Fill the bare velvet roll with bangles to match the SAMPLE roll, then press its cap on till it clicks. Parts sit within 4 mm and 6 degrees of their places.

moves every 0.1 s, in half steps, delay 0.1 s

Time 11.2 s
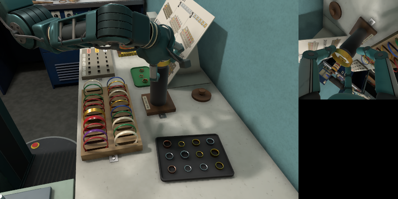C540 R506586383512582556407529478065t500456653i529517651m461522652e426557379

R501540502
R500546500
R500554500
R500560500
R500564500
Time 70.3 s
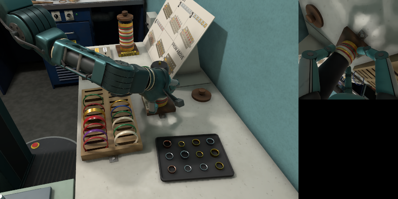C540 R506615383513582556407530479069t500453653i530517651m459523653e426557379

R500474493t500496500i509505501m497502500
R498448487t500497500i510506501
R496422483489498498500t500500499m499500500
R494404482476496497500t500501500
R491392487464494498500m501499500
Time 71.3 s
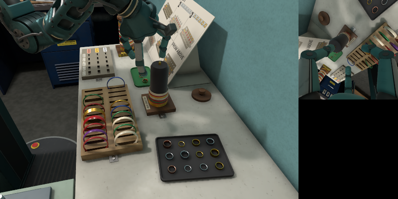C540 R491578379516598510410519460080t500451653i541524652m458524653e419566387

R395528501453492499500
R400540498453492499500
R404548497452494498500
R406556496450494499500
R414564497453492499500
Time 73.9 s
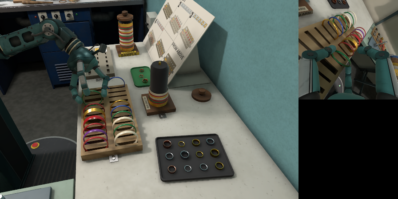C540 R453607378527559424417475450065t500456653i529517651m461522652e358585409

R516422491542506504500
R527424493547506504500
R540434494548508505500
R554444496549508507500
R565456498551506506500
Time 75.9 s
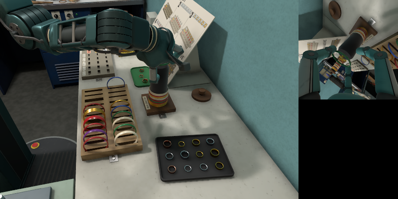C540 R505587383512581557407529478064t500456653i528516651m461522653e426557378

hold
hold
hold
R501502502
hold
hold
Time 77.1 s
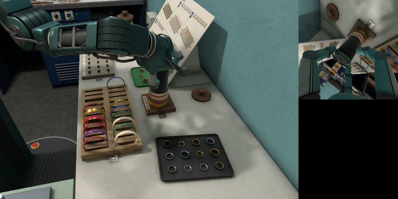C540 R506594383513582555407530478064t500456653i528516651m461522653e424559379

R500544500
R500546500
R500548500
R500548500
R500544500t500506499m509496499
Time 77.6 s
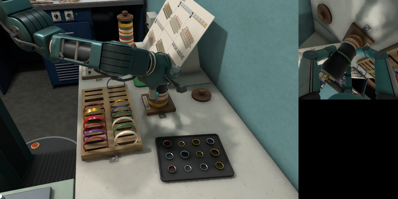C540 R506606383513582556407529478064t500456653i528516651m461522653e424559379

R500534500t500502500m503499500
R500524500500500500500t500499500m499500500
R498512501t500499500i501501500
Rt500498500i502501500m499501500
Ri503501500
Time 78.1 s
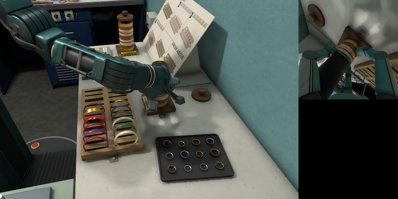C540 R506613383513582556407530478067t500454653i528516651m460523653e425558379

R500500500
hold
R500496497t500498500i502501500m498501500
R500474493t500496500i509505501m496502500
R498446487497500500500t500497500i510506501m497502500
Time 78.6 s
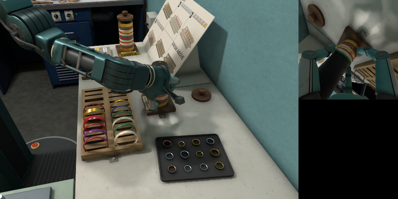C540 R506612383513582556407529478071t500453653i531518651m459524653e425558379

R493414483487498499500t500500499i509505501m499500500
R492392481476496497500t500501500m501499500
R477388482463494497500
R457398481453492496500
R432436470447492498500
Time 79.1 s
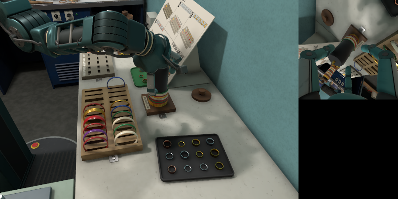C540 R502587377514592537409526469080t500451653i541524652m457525653e423561381

R410480456444492498500
R400514449444492498500
R400528446446492497500
R403536446444492498500
R406544447444492498500
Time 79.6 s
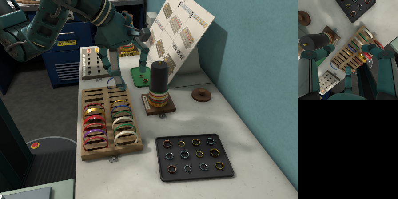C540 R478586364518598488412511454080t500451653i541524652m458524653e406575389

R416560452444492498500
R425574457444492498500
R446580472443492499500
R470578489444492498500
R487570502449492497500
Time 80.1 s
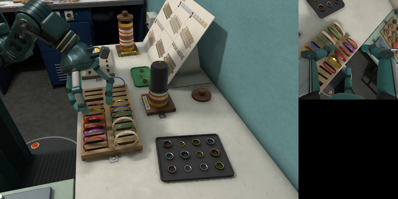C540 R459603352523579443415487449080t500451653i541524652m458524653e377585406

R497558507456494497500
R503542508466496497500
R503530508479496498500
R503516505
R501506502497498500500
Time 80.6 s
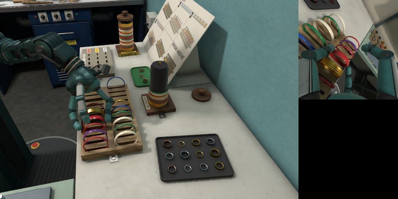C540 R458614353527557423417473451080t500451653i541524652m458524653e367586411

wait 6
Rm500500499
hold
hold
Rt500504499i497498500m503498500
Rt500510499i492495500m508495500
Rt500509500i494496501m507496501
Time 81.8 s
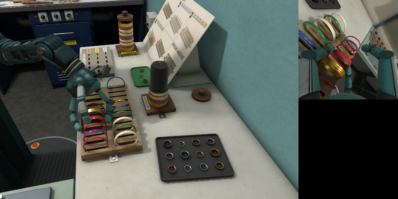C540 R459614353528557422417473451077t500453652i540523652m459524652e366586411

Rt500503500i496498500m504497500
Rt500505499i495497498m509495498
hold
R500492500t500509498i493496498m512494497
R500474500m510494498
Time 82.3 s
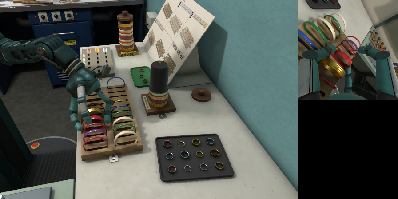C540 R459614353528557422417473451067t500455653i531518651m461522652e366586411

R502452499506502501500
R505432497521504502500
R511420495536506502500
R520420500544506503500
R533426508548506505500
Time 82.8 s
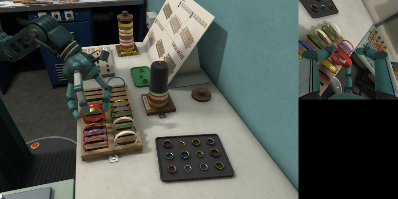C540 R460599353525570433416482449064t500456652i527516650m461522652e380585405

R546438519551506506500
R554450528551508506500
R560460533551508506500
R566470537550506504500
R568476537550506504500
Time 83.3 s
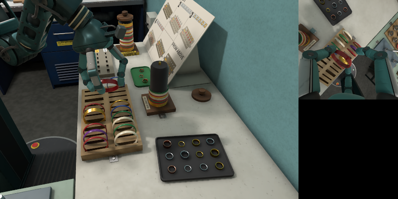C540 R473585360518594470413501450064t500456652i527516650m461522652e407575390

R568482540550508504500
R567488543551508503500
R569494544551506503500
R570500543551506503500
R567506543550508501500
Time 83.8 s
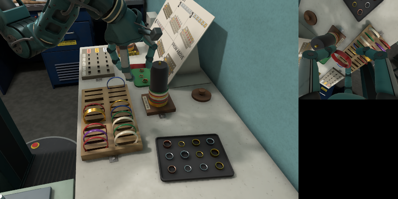C540 R492582373513598515410518461064t500456652i527516650m461522652e421564383

R559514539548508502500
R550520533548508502500
R536522523540506501500
R521520512530506501500
R508512504516504498500
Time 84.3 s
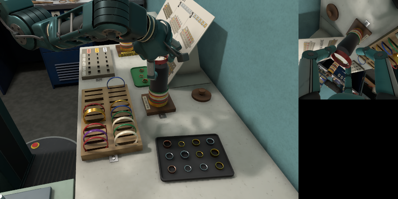C540 R505586383511584553407528476064t500456652i527516650m461522652e426557379

hold
hold
hold
R501516502
R502532503501498502500
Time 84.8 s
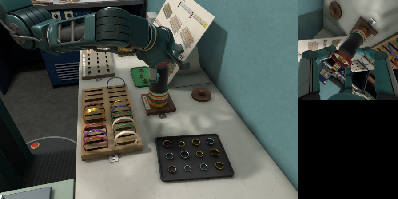C540 R506587383513581557407530478064t500456652i527516650m461522652e425558379

R500542503
R500542500
R500544500
R500542500
R498542501
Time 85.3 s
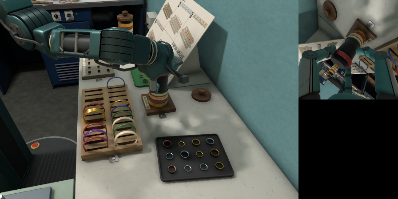C540 R506598384511581558407529478064t500456652i527516650m461522652e425558379

R500542500
R500542500
R500538500t500506499m508496499
R500532500t500502500m503498500
R500522500t500499500m499500500
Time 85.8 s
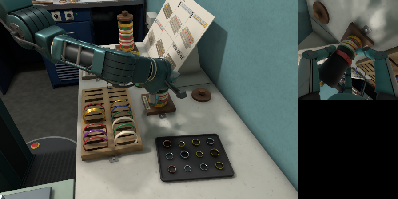C540 R506609384511581557407529478064t500456652i527516650m461522652e426557378

R500512500t500499500i501501500
Rt500498500i502501500m499501500
Rt500499500
hold
R500494500497500500500t500498500i503501500m498501500
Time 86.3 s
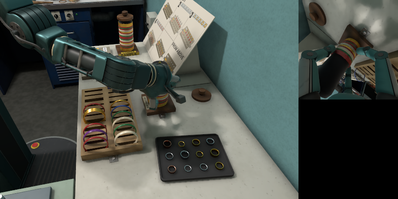C540 R506611384512581557407529478068t500453653i529517650m459523653e426557378

R499470496486496500500t500497500i503502500m497502500
R500440490472492503500
R499418488461490503500t500499500i508505501m499501500
R496408488454488501500t500501500i509505502m501499500
R489408488452486502500i508505502
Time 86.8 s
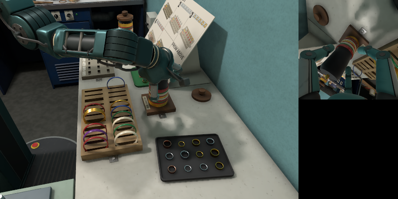C540 R506598381508592538408522466076t500451653i534520651m457525653e426559383

R481414484451486503500i505503501
R465444471451488503500
R449480460451486503500
R444512456452486505500
R449530456451486503500
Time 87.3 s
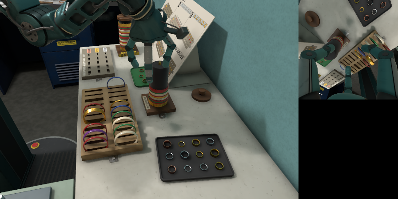C540 R497584372505600493413501450080t500452653i541524652m458524653e425562388

R455542458451486503500
R459550463451486503500
R462558471451488503500
R467566477451488503500
R474570487451488503500
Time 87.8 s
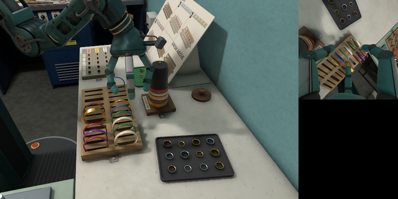C540 R485597361506587450420475446080t500452653i541524652m458524653e410575398

R478572493452486502500
R484562502457486501500
R489550505461490501500
R495536506473494500500
R498524504486496500500
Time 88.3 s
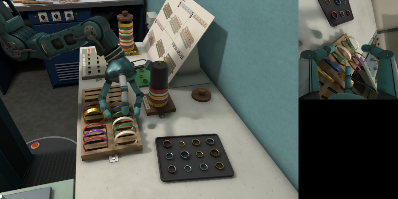C540 R481612359512560421426452452079t500452653i541524652m459524653e396581406

R497514502494498502500m498501500
Rm496502500
R496504498502500499500m495503500
Rm494503500
Rm493504500
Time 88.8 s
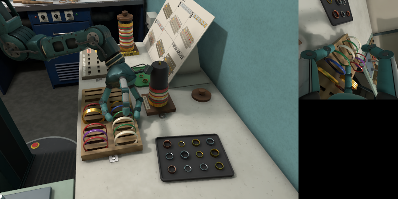C540 R481613359513557419427450454077t500452653i541524652m462522653e396582406

hold
R496508498m492505500
R495510496t500503500i498499500m497501500
Rt500508500i493496500m499500500
Rt500505500i497498500m501500500
Rt500503499i496498499m504498499
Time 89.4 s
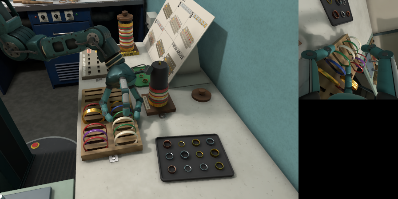C540 R481614359513557419427450454072t500454653i538522652m462522652e396582406

Rt500505498i494497498m508495498
Ri495497499
R496502498t500506499
R496484498
R498462497504500499500
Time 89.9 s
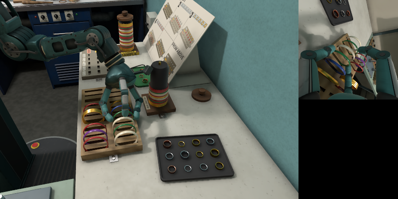C540 R480614359513557419427450454067t500453652i532519651m464521652e395582406

R499444496516504498500
R503436493533508498500
R507434493545512497500
R511436495550514498500
R514442500550514498500
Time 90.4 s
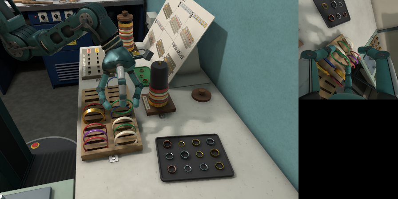C540 R481599358509576435423464447067t500453652i532518651m464521652e406577400

R516444506550514498500
R522450514550514498500
R528458519550514498500
R532466524550514498500
R535474529550514498500
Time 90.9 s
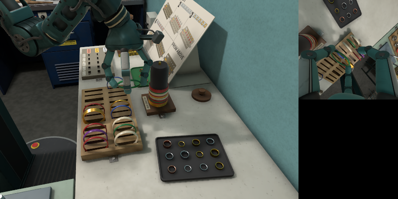C540 R487586363505597476416491447067t500453652i532518651m464521652e420566388

R538482532550514498500
R540488535552514497500
R541498537551512496500m506495499
R541506540549512497500m506495499
R542514541549514497500m506495499
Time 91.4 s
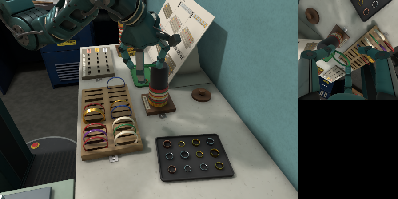C540 R497583374506597523410515459067t500453652i532518651m464521652e426558381

R539518541549514497500m506495499
R529520531542512497500m506495499
R518520519532510497500m506495499
R509512509518506497500m506495499
Rm506494498
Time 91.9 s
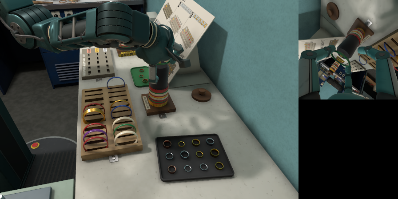C540 R505587383511582556407528478067t500454652i532518651m463521652e426557378

Rm506494498
Rm506494498
Rm506495499
Rm506495499
R498510501m506494499
R498524501501498502500m506494499
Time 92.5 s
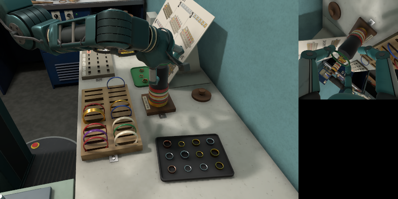C540 R505588383512582557407529478067t500454652i532518651m463521652e425558379

R498536501502496503500m506494499
R500536500m506494499
R500540500m506494498
R498546501m506494498
R498548501m506494498
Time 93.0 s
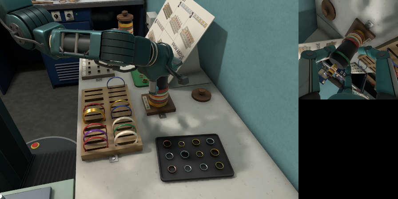C540 R505599383510581558407528477067t500454652i532518651m463521652e425557378

R500548500m506494499
R500542500t500503500m503497500
R500530500t500499500m500500501
R500518500i501501500m499500500
hold
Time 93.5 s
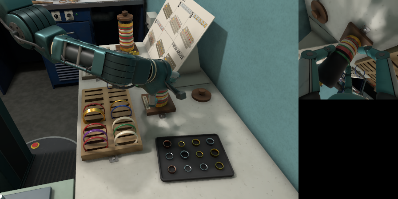C540 R505609383510581558407528477069t500452652i532519651m462522653e426557378

R500502500
R500500500
hold
hold
hold
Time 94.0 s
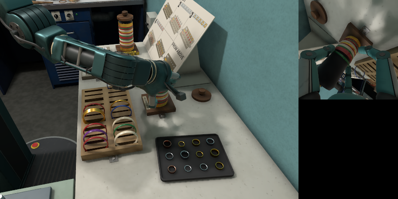C540 R505609383510581558407528477070t500452652i533519651m462522652e426557378

R500470493487496502500t500497500i503502500m498501499
R499438488471492501500t500496500
R498416487460488502500i503502500m497502500
R495410486455486503500t500501500i506503501
R488410479451486503500t500503500i506503501
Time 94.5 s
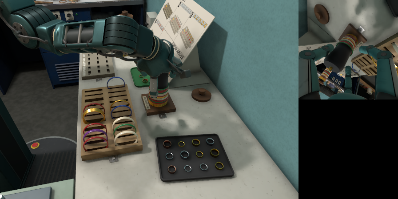C540 R505593380506594534409519463077t500449652i537521651m459523652e427557382

R475428469451486503500
R464462457452486505500
R459496446452486505500
R457520443449484504500
R461532445449484504500
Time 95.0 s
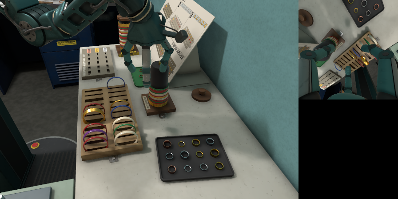C540 R495585366502599489415496448079t500452652i541524652m459524652e426560386

R465542451452486505500
R467548457451486503500
R468556466451486503500
R469562473451486503500
R473570483451486503500
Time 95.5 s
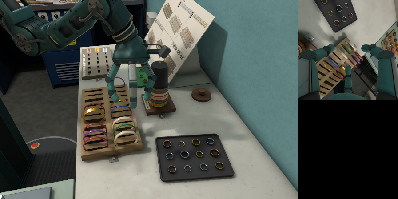C540 R486599354503584446422469445079t500452652i541524652m459524652e414572395

R477570492451486503500
R483562500455486503500
R489550505461488501500
R493536505474492501500
R498524504486494500500
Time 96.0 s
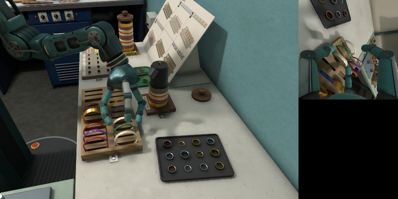C540 R482613353509559420429447453079t500452652i541524652m459524652e401580404

R498510501493498500500
R498504501
hold
R500500500
Rt500503500i498499500m502499500
Rt500508500i493496500m507496500
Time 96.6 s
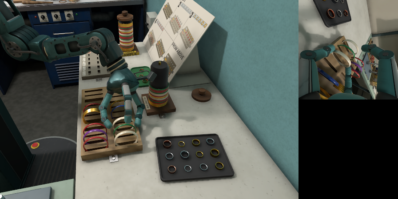C540 R482614353510557418430446454079t500452652i541524652m459524652e400580404

Rt500505500i497498500m503498500
Ri495497500m505497500
Rt500505499i494496499m509495498
hold
R500496500t500508499i493496499m511494498
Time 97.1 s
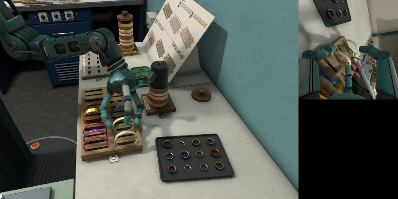C540 R482614353510557418429446454068t500455652i533519652m462522652e400580404

R500478500t500509499
R500458500503500500500i497498499
R500442497516504498500
R503434493532510497500
R505432494545514497500
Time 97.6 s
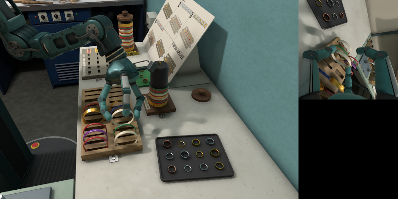C540 R482603352508566425427453450064t500456653i528516651m462522652e404578401

R510434497548514498500
R516438506550514498500
R519444513552516497500
R523452523552516497500
R526462530550516498500
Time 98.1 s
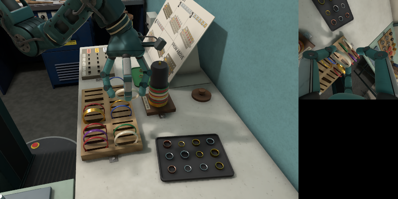C540 R486588356503593463419480445064t500456653i528516650m462522652e420567389

R532470534549514497500
R534476537551514496500
R535484542551514496500
R536492543551516496500
R536500548551516496500
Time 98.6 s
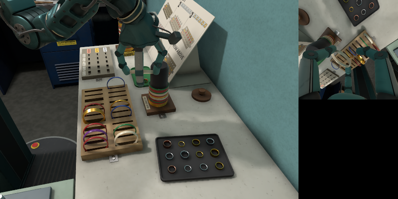C540 R496583368503600509412507454064t500456653i528516650m462522652e426558381

R538506549551514496500
R535512549551514496500
R532518546549514497500
R524522534542514497500
R516520523532510497500
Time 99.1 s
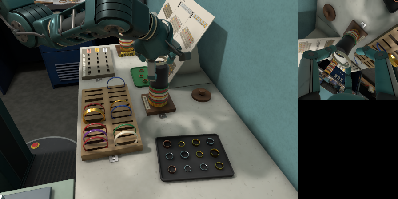C540 R505586381509586551407526474064t500456653i528516650m462522652e427556379

R505514511518506497500
hold
R500500500
hold
R501502502
R501514502499500498500
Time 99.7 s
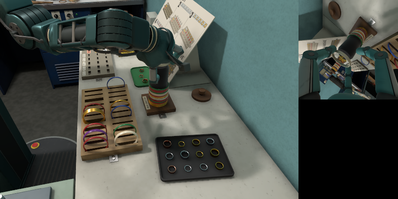C540 R506587383512581557407529478064t500456653i528516650m462522652e426557378

R500526500
R498536501
R500540500497500500500
R500542500
R500544500
